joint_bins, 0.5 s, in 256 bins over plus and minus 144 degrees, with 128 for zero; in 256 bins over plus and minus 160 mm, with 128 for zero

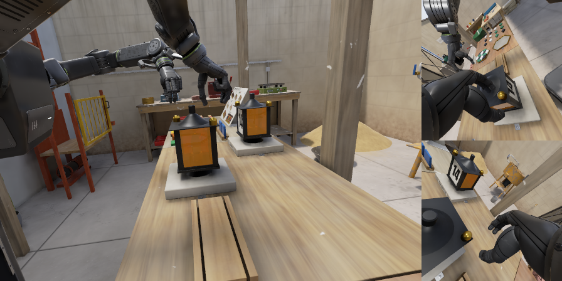R joints 122 31 -114 108 76 -64 78, 543 -72 284, 0 0 -100, 100 6 0, 44, tips 12 11 104, 20 68 105, 5 68 106, -8 33 55, -18 33 50. L joints 110 55 -102 105 127 -62 -44, 469 144 285, 0 -1 -100, -5 100 -1, 44, tips 13 -11 104, 20 -67 105, 5 -68 105, -9 -34 55, -18 -33 50. Torso joints 694. Base. Camera 292 -609 339, 38 88 -28, 91 -41 -8

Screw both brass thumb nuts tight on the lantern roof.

129 143 130 129 138 132 98 140 128 128 128 128 128 128 128 128 128 128 128 128 128 128 128 134 139 128 131 123 124 139 139 128 128 128 128 128 128 128 128 128 128 128 128 128 128 128 128 128 128 128
